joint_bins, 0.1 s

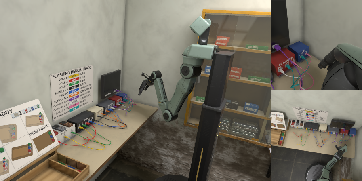R joints 18 12 140 -9 -107 47, 547 -149 236, 41 22 -88, 47 -88 0, 81, tips 19 -13 147, 20 120 150, 8 53 90, -14 48 80. Torso joints 604. Base. Camera -286 1391 817, 47 -83 -31, -85 -51 7

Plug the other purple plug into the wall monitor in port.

done
